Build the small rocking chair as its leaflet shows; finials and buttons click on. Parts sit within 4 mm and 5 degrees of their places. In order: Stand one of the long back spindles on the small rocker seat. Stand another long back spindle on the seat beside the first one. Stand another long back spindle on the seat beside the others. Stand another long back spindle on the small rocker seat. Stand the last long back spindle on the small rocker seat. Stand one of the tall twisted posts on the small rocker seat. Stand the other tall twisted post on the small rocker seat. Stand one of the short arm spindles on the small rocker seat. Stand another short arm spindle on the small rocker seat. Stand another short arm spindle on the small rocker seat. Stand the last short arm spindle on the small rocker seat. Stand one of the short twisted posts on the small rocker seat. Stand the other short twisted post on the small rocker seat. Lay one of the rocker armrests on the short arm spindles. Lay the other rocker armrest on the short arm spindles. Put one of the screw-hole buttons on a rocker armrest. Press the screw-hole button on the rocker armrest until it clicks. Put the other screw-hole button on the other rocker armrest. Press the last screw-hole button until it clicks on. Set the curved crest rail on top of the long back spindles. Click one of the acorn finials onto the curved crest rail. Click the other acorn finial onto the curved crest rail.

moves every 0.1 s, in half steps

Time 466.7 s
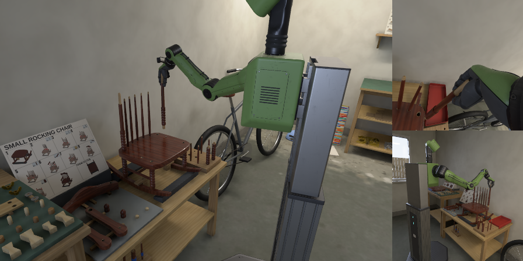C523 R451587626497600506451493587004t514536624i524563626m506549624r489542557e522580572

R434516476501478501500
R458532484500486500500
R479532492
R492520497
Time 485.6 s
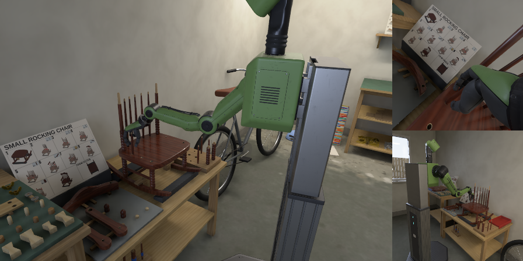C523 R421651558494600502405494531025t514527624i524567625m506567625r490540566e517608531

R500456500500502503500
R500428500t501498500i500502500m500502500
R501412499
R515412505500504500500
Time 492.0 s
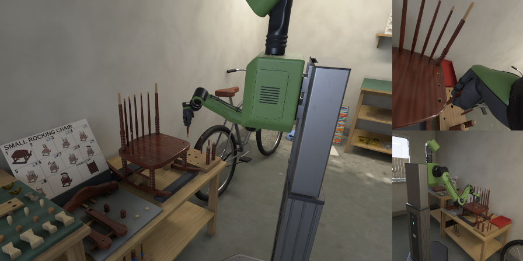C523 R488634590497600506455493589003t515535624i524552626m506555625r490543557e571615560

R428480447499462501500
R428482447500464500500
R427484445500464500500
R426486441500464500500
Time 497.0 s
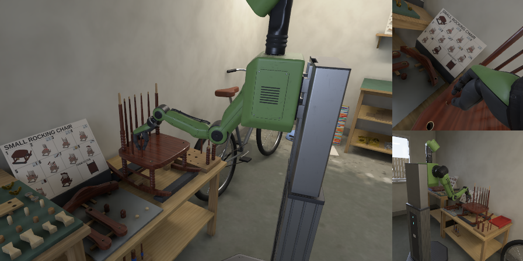C523 R434651549498600500404498528007t515533624i524554626m506557625r490543557e528616525

Rt500493500i500512500m500509500r500499502
Rt500491500i500514500m500511500r500499505
Rt500495500r500499505
Rr500499505
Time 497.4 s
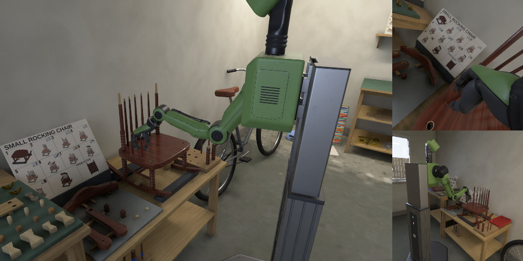C523 R434651549498600500404498528026t515525624i524566625m506566625r490541560e528616525

Rr500499504
Rr500499503
hold
Rr500500501
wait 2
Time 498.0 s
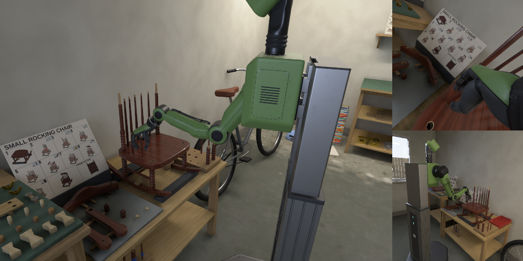C523 R434651549498600500404498528029t515525624i524569625m506569625r490540566e528616525

R499468499
R499434499
R500410500
R505406506499504499500
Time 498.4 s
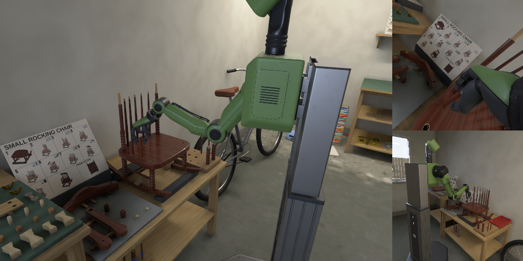C523 R434639549497600500404497528029t515525624i524569625m506569625r490540566e526615525

R522416529499514499500
R542438557497524497500
R554470575497534497500
R561500586499538499500
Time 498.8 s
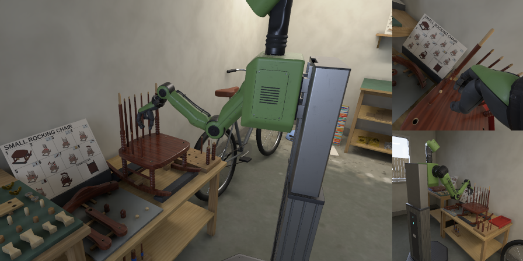C523 R442626559498600499410499543029t515525624i524569625m506569625r490540566e526613533

R565520587500538497500
R566528589502538496500
R566532589502538496500
R566534589502538496500
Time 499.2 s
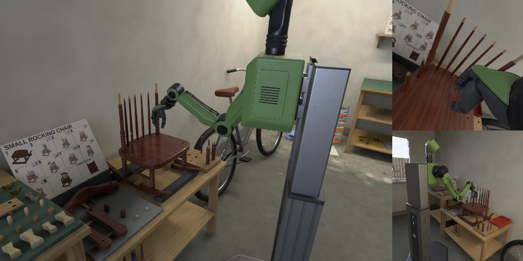C523 R456631577500600499426500567029t515525624i524569625m506569625r490540566e538615545

R568536587503538497500
R566538586503538497500
R568538584503536497500
R568538584503536497500
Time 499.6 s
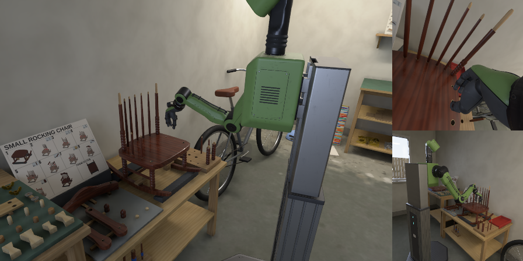C523 R470639596502600501447501585029t515525624i524569625m506569625r490540566e550614556

R571538585504536499500
R571538585504536499500
R572538583504536499500
R571538582504536499500
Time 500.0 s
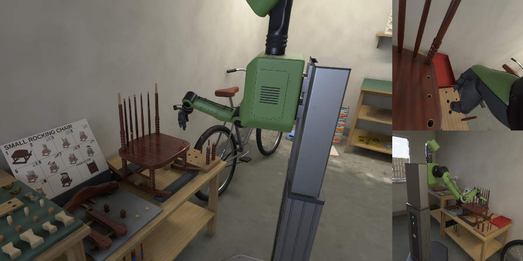C523 R485648614503600502472499596029t515525624i524569625m506569625r490540566e559611563

R571540582506536500500
R571542579504534502500
R571544576506532503500
R571550573506528503500
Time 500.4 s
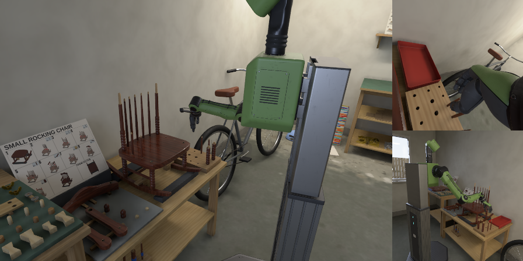C523 R499657631503600504497496600029t515525624i524569625m506569625r490540566e565608569

R567560569506520503500
R559568560504508504500
R538574538503492503500
R519578518501478501500
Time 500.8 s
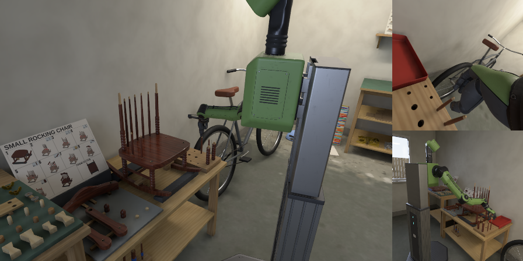C523 R510670643501600506506494600029t515525624i524569625m506569625r490540566e566606570

R507576504501470501500
R503574500501470501500
R500566497501474501500
R499554499500480500500
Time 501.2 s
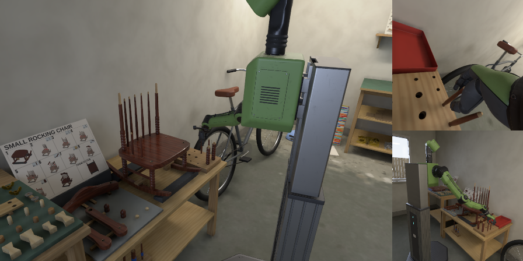C523 R512687644499600506486494599029t515525624i524569625m506569625r490540566e562608568

R499530499500488500500
R499508499
hold
hold
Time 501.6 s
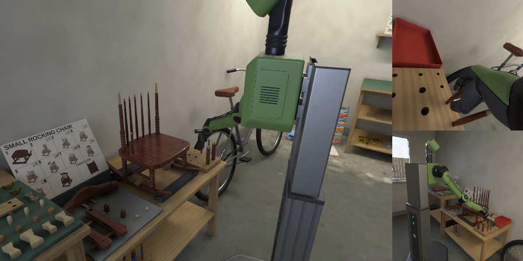C523 R512692644499600507479493597029t515525624i524569625m506569625r490540566e558608567

hold
hold
hold
R500498500
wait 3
Rt500505500i500495500m500495500
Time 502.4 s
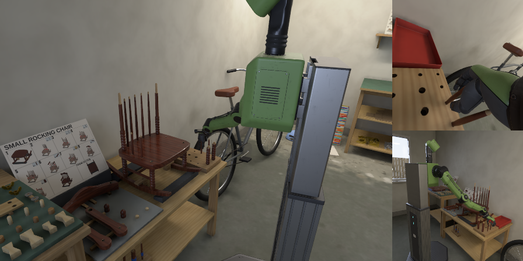C523 R512692644499600507479493597029t515525624i524569625m506569625r490540566e558608567

hold
Rt500505500i500495500m500495500
Rt500504500i500494500m500495500
Rt500504500i500495500m500495500
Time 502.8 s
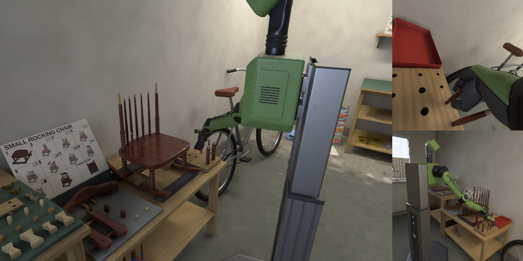C523 R512692644499600507479493597017t515531624i524563626m506563626r490540566e558608567

Rt500504500i500494500m500495500
Rt500504500i500494500m500494500
Rt500504500i500494500m500495500
Rt500504500i500494500m500494500
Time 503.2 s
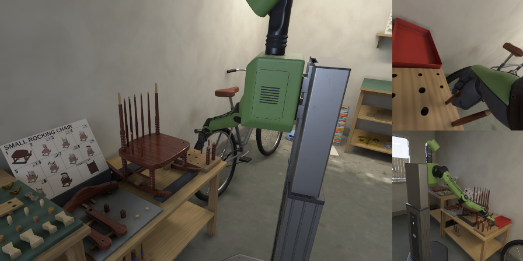C523 R512692644499600507479493597007t515535624i524556626m506557626r490540566e558608567

Rt500501499i500498499m500499499
Rt501506498i499497498m500497498r500500499
R500500500500500500500t501509497i499497498r500500497
R500486500500504500500
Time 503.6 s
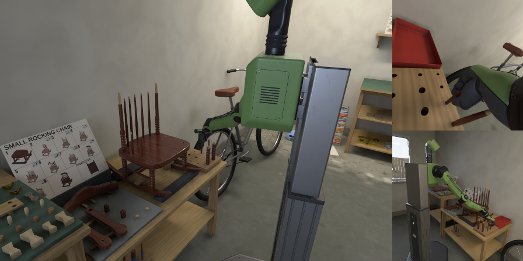C523 R512692644499600507479493597004t515535624i524554625m506555625r490540565e558608567

R499462501500512500500m500496498r500500497
R497442500500518500500r500500497
R495434494500522500500
R483426488500518500500r500500497
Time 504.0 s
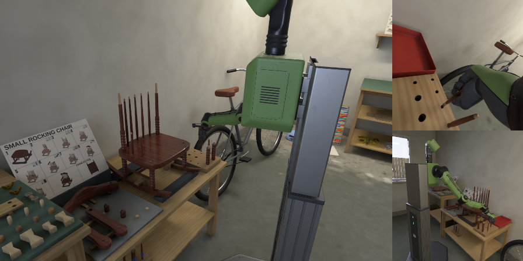C523 R511683644499600507488493599004t515536624i524554625m507555625r490540561e565608569

R464420482501512499500
R447418473r500501497
R437422468500498500500
R433426467500490500500
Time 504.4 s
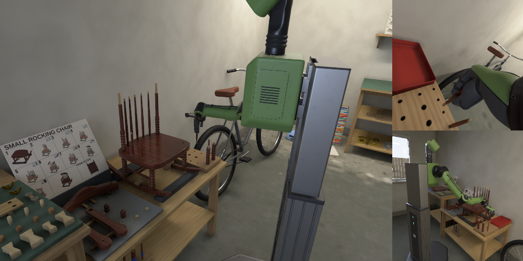C523 R502664638500600508495492600004t515536624i524554625m507555625r490541558e565607570

R431430464499486499500r500501499
R429432462499484499500
R428432461500482500500
R428434461500478500500
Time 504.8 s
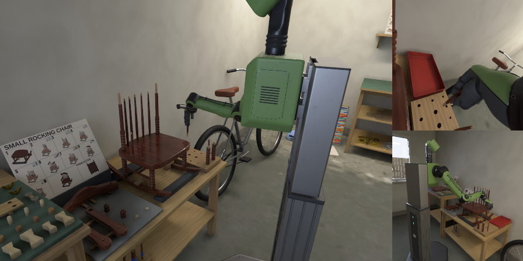C523 R487649631499600507483493598004t515536624i524554625m507555625r490542557e558606569

R425436458500476500500
R424440456500474500500
R422446455500472500500
R420464455499470501500
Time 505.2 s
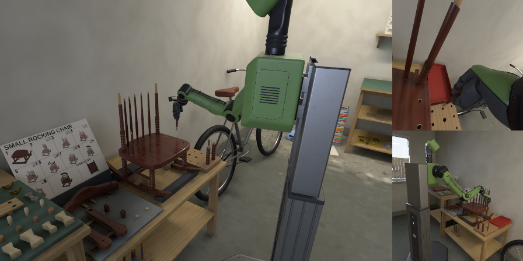C523 R471636622498600507465493593004t515536624i524554625m507555625r490542557e548606566

R421490456499470501500
R436516467500474500500
R462532480500482500500
R483532491500490500500
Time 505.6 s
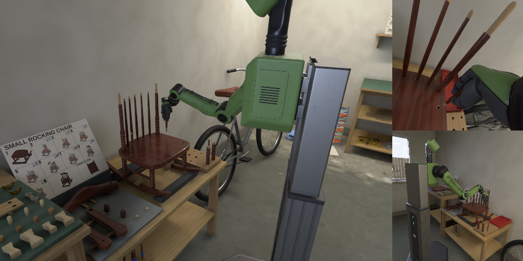C523 R458636615497600506449493586004t515536624i524554625m507555625r490542557e539606561

hold
hold
R499500499
hold
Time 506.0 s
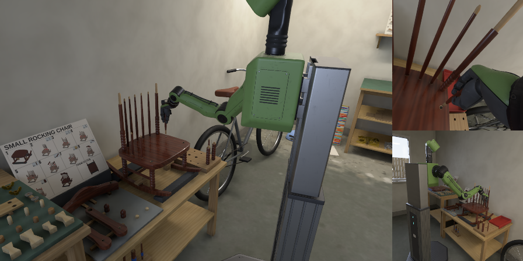C523 R457640614497600506447493584004t515536624i524554625m507555625r490542557e539606561

R500508500
R501520499501498501500
R502524496
hold
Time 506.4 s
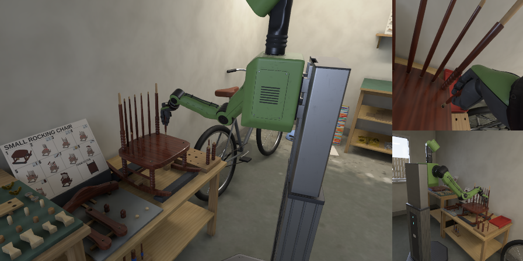C523 R457643614496600506446493584004t515536624i524554625m507555625r490542557e540607560

R500502500500500500500
R500500500
hold
R501502499
R503504500
R503508500
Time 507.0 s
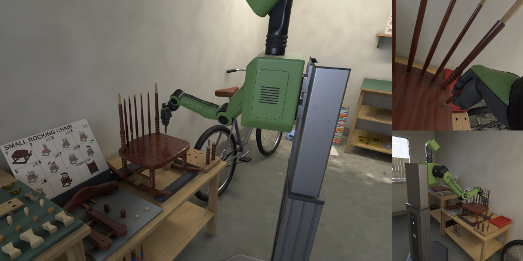C523 R457644614496600506446493584004t515536624i524554625m507555625r490542557e540608560

R503510500
R501510499
hold
R499502499
